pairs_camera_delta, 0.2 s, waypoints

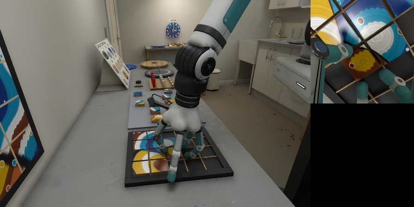R 60 129 514, -11 88 46, 99 6 14, 53, tips 0 -35 147, 109 -36 133, 20 27 147, -20 28 146, -106 -35 135. Camera 364, -4 -91 -41

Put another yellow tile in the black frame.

position x=+0 y=+0 z=+0 grip=+3 thumb thumb_x=+0 thumb_y=-1 thumb_z=+0 index index_x=+3 index_y=-1 index_z=-3 middle middle_x=+0 middle_y=+1 middle_z=+0 ring ring_x=-1 ring_y=+1 ring_z=+0 little little_x=-5 little_y=-1 little_z=-4
